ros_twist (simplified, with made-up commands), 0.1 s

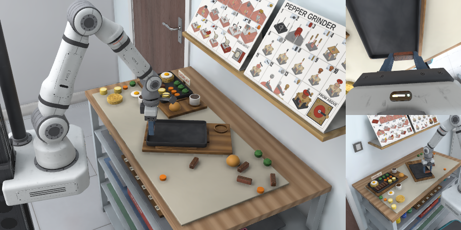R 448 94 938, 0 1 -100, -28 -96 -1, 54. Base. Camera 180 -1333 1968, 20 81 -55, 97 -24 0

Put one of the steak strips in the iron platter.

twist: {linear: {x: 0.002, y: -0.002, z: -0.011}, angular: {x: 0.00, y: -0.04, z: -0.03}}
gripper: {position: 0.050}
cmd_vel: {linear: {x: 0.000, y: 0.000}, angular: {z: 0.00}}
